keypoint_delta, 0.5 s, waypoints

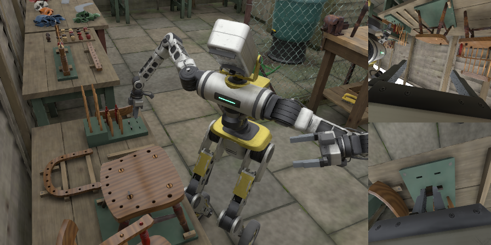R -257 989 1441, -13 99 -4, 39 1 -92, 17. L 370 615 715, -92 34 20, -21 0 -98, 110. Base. Camera 1089, 2 58 81, 100 -3 0

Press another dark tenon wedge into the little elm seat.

R486412312516502486503502517 L500500500
